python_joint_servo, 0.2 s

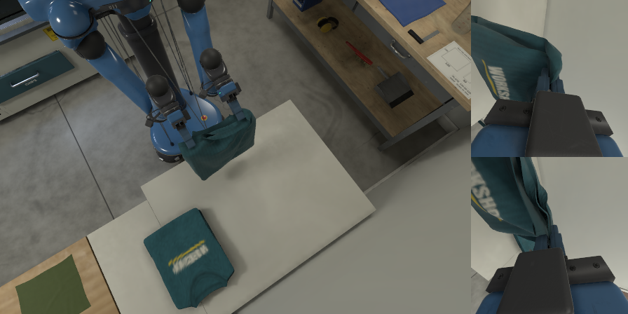R joints -23 37 131 -21 -107 -85, 601 -76 381, 88 0 -47, 47 1 88, 9. L joints -15 36 134 -14 -108 93, 600 130 381, 88 0 -47, 47 0 88, 7. Torso joints 608. Base. Camera 956 -107 1243, -26 16 -95, 52 85 0
right.servo_j([-0.398, 0.644, 2.281, -0.360, -1.861, -1.490])
right.gripper.move(0.009)
left.servo_j([-0.267, 0.629, 2.336, -0.251, -1.886, 1.620])
left.gripper.move(0.007)
torso.move(0.608)
base.move(0.000, 0.000, 0.000)

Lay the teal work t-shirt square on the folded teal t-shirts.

right.servo_j([-0.393, 0.643, 2.280, -0.355, -1.859, -1.489])
right.gripper.move(0.007)
left.servo_j([-0.270, 0.628, 2.333, -0.255, -1.881, 1.620])
left.gripper.move(0.004)
base.move(0.020, -0.054, 0.001)
